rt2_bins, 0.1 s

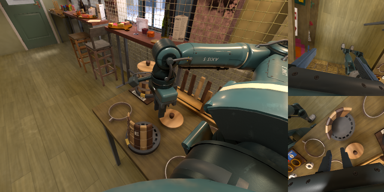R 281 -308 1084, 0 0 -100, 91 -42 0, 26. L 372 412 1297, 0 0 -100, 0 -100 0, 110. Base. Head -43 41. Camera 91 -57 1425, 55 -51 -66, -68 -73 0

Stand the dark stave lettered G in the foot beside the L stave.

0 127 106 129 128 128 110 195 128 128 128 128 128 128 0 128 128 128 128 128
